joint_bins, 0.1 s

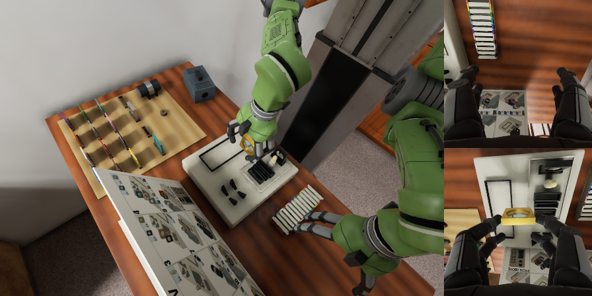R joints -41 -28 60 66 41 -128 -4, 344 2 145, 0 -11 -99, 0 99 -11, 52, tips 18 -33 147, 18 35 147, -18 31 147, -18 -31 146. L joints 20 -17 28 98 54 -140 -55, 382 305 151, 0 0 -100, -1 100 0, 126, tips 18 74 147, 18 -74 147, -18 -74 147, -18 74 147. Torso joints 812. Base. Camera 628 192 623, -39 -38 -83, -78 63 8

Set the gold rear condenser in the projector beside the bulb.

118 135 125 122 126 129 137 73 128 128 128 128 128 128 128 128 128 128 128 128 128 128 128 128 128 128 128 255 128 128 128 128 128 128 128 128 128 128 128 128 128 128 128 128
